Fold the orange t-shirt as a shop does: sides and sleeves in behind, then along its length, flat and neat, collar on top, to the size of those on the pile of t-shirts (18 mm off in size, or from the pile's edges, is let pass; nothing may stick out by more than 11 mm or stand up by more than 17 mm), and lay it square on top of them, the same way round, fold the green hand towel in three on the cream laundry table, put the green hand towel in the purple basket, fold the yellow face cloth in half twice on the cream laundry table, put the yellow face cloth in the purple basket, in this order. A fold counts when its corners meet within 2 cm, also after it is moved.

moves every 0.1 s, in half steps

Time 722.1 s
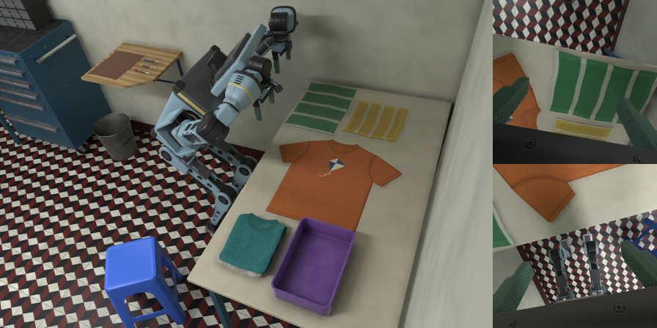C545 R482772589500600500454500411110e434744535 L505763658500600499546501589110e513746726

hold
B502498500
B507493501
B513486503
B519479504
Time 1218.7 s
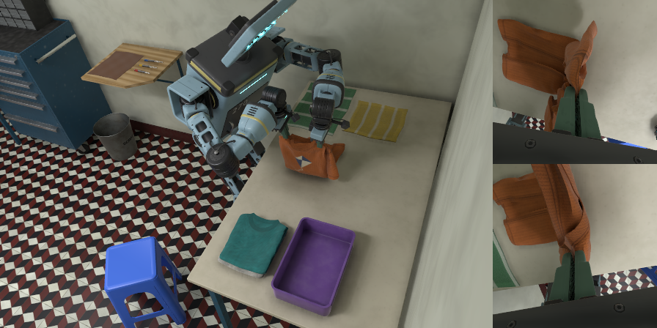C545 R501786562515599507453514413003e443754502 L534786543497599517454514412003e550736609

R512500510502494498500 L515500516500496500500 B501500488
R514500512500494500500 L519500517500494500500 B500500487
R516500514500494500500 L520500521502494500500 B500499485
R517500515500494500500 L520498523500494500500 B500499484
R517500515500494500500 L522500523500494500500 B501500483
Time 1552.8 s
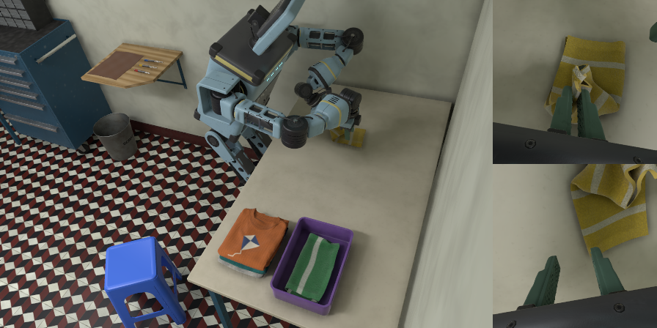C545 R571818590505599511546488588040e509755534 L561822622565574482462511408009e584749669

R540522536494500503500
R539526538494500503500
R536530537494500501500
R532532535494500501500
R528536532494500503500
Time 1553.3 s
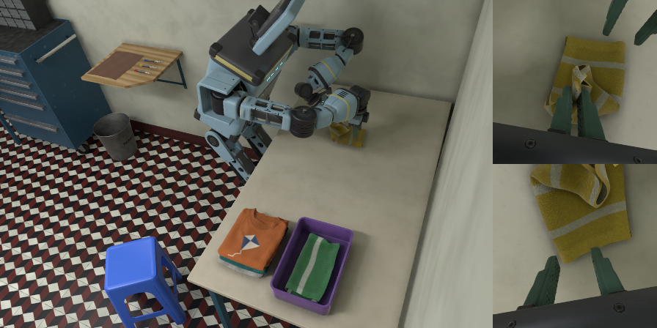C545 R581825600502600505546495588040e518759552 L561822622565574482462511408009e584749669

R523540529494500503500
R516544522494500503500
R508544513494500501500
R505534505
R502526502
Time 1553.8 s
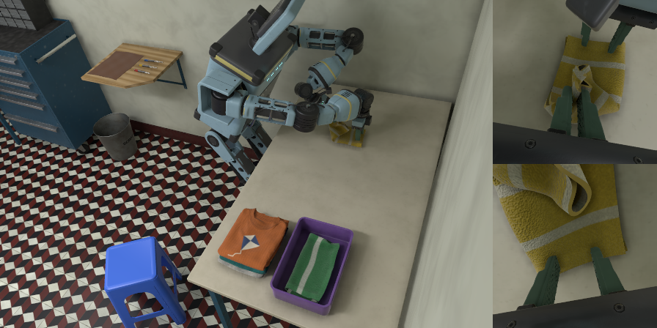C545 R585836605500600500546500589040e521764564 L561822622565574482462511408009e584749669

R500514500
hold
R500502500
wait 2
R502502498 L500500500502502500500
R503502495 L498500500506506499500
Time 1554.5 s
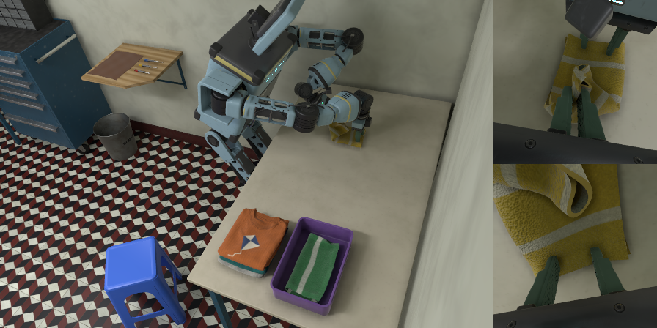C545 R585838605500600500546500589040e521765564 L561822622565574482462511408009e584749669

R505502493 L496498501508510501500
R505502491 L494498501510512500500
R506502487 L494498499512512500500
R508502485 L491498497514514500500
R507502483 L491498495514516500500
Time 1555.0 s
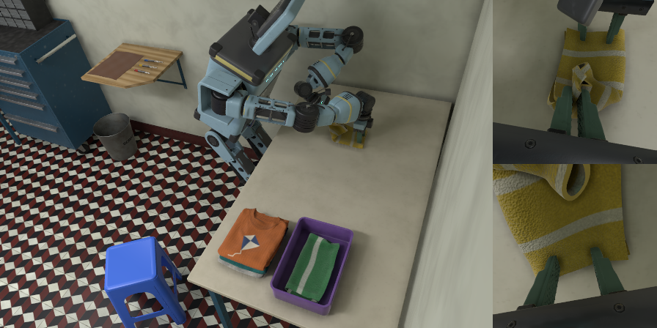C545 R586838603500600500546500589040e521765564 L559821622563576482452520415009e584746667

R505502483 L491500495514516502500e493480485
R507502481 L491502495514516502500
R507502479 L491502493514516502500
R505502479 L489504492515516504500
R504500477 L488502490515516504500
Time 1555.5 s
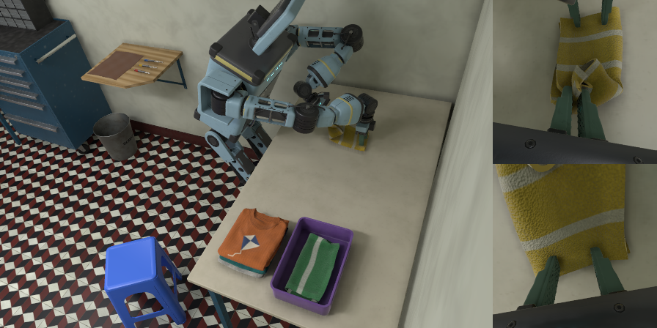C545 R588838598500600500546500589040e521765563 L557822620559579483439530426009e582742664

R504502475 L488502488514518502500
R504502475 L488504488512516502500
R504502475 L488506488512516502500
R504502475 L488506488513518504500
R502502477 L488504488513518504500
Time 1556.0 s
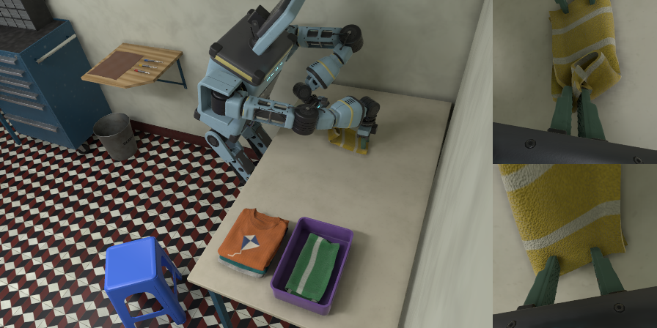C545 R589838592500600500546500589040e520765561 L553823617555582484428537442009e581740660

R502500477 L488504488513516504500
R502500477 L488506490512516502500
R502502475 L488508490512518502500e491490483
R501502480 L490508489511516502500
R501500484 L490506489509514503500
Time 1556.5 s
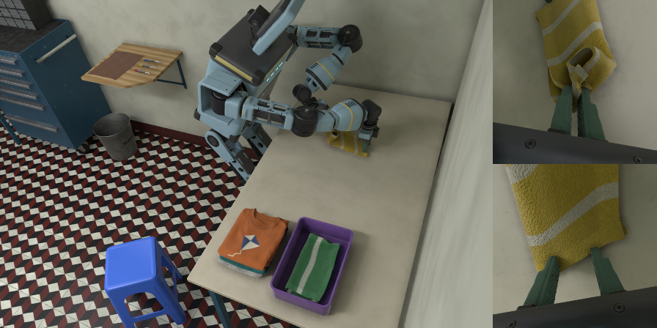C545 R589838587500600500546500589040e519765558 L551825614551585485419541458008e579738656

R500500488500500500500 L493504493509512503500
R500502490 L495504495507508503500
R501502494
L498500500
hold
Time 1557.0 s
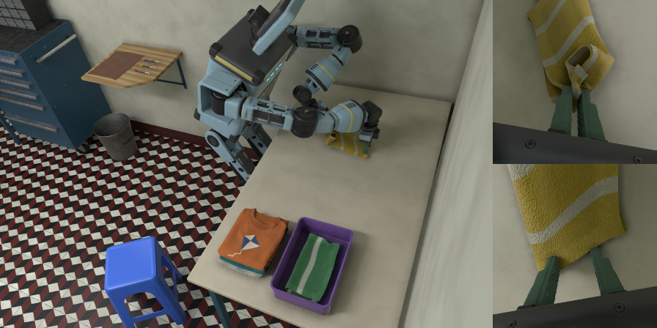C545 R589838585500600500547500589040e519765557 L549825612548586486416541465008e578738655

hold
hold
L500500500502506500500
L500502500504512499500
L498502500506516499500
L498502500508520499500
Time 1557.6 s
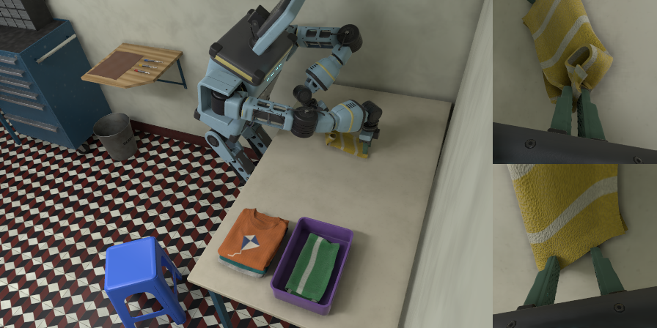C545 R589838585500600500547500589040e519765557 L549826612548586484413543474008e578737655

L498502498508524499500
L498504498510526498500e493484493
L498504498510528496500
L498504498510528496500
L498504500510526498500
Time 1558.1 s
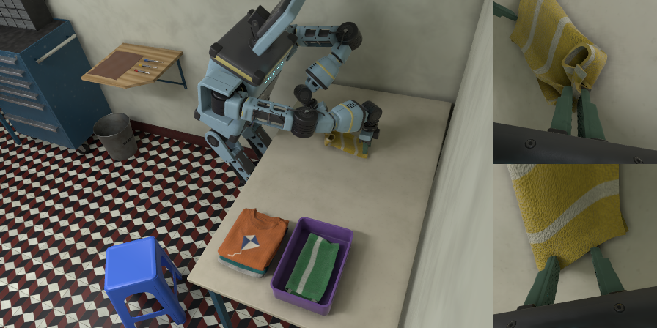C545 R589838585500600500547500589040e519765557 L549827612545587479411546500008e577734654

L498506498512526498500
L498506498512526498500
L498508498512526498500e493488493
L498506498512526496500e490482487
L498504498512526496508
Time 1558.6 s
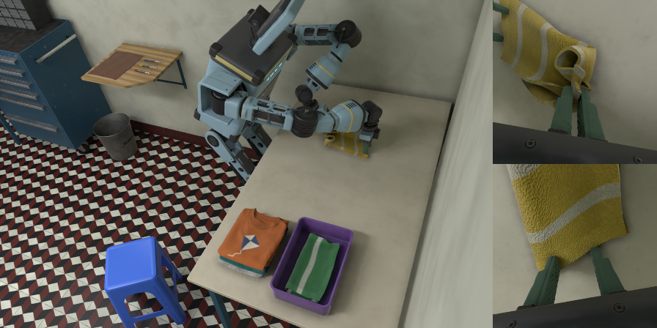C545 R589838585500600500547500589040e519765557 L548829611542588478416547527008e576730653

L496504501508518499500
L498498500504508501520
L495500505503500504500
L491498506501496506517
L484494513502492512500
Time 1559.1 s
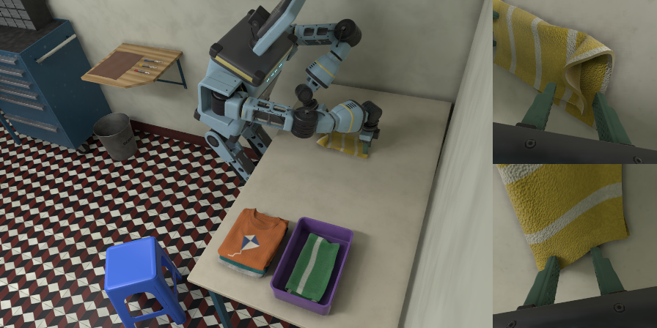C545 R589838585500600500546500589040e519765557 L546828613539590479416543532047e575729653

L481490519503488516503
L485484519501482516500
L490482516501480516500
L496478513503480518500e509484531
L498476511503478518500e509482531
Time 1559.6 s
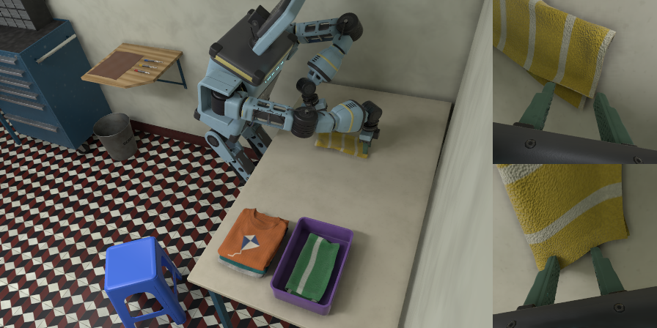C545 R589837585500600500547500589040e519765557 L543823617527595486406529517050e578727661

L497476509500480514500e507482531
L497478509500482512500
L499480506502486510500
L500484502501490508500
L500492500
